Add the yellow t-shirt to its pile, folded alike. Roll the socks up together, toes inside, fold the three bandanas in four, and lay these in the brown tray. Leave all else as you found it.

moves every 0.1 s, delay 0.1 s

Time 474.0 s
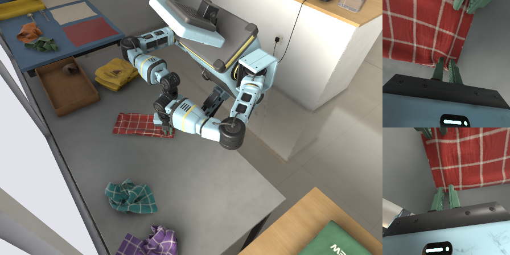C550 R473741467501600491400502505013e421680529 L471740441500600509600500494012e537686397

L500503500501500500497
R499503500500500500497
L500504500500500500497
R500503500500500500497 L500503500
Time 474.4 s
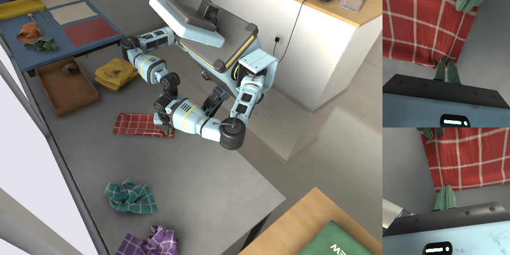C550 R473741467501600491400502505002e421680529 L471740441500600509600500494001e537686397

hold
hold
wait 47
R500502500500500500510 L500503500500500499509
R500501500501500500509 L500502500
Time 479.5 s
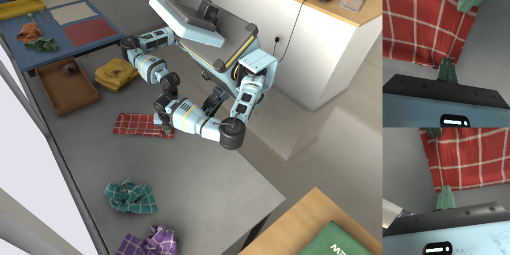C550 R473741467501600491400501505000e421680529 L471740441500600509600500494000e537686397

R500500500 L500500499
R499498500 L501498499
R499495500501500501500 L501496500
R500494500 L500494500
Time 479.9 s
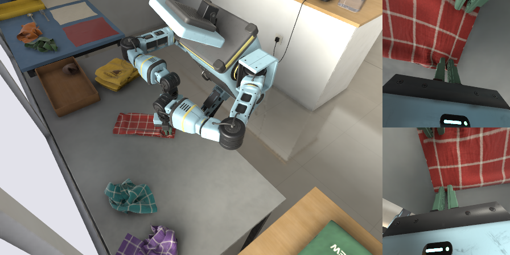C550 R473741467501600492400501505008e421679528 L471740441501600509600499494008e537685397

R500494500 L500494500499500500500
R500495500501500500528 L500494500499500500528
R499495500502500500500 L499494500498500500500
R499495500503500500500 L498494499498499500500
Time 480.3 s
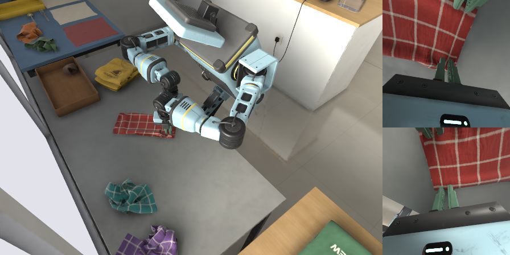C550 R473738467500600493400500505016e421678528 L471737441501600508600499494010e537684397

R499495500503500500500 L498495499497499500500
R499495500503500500500 L497495499497500500500
R498495499503500500500 L496496499497501500500
R498497499503500500500 L496497499497500501500
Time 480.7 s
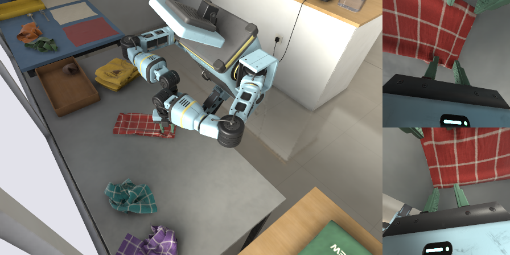C550 R473736467500600497400500505036e422677527 L470735441501600504600499495036e535682398

hold
R499499500501500500500 L499499500499500500500
hold
R500500500
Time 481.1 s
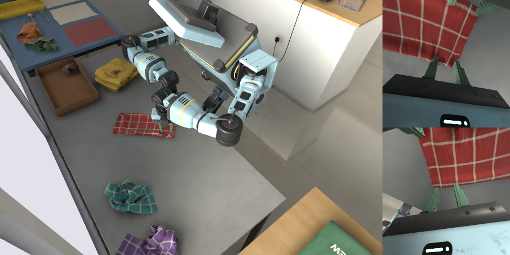C550 R472735467500600500400500505036e423676526 L469734441500600501600500495036e534682398

hold
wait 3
L500501500
R500501500
R500503500 L500503500
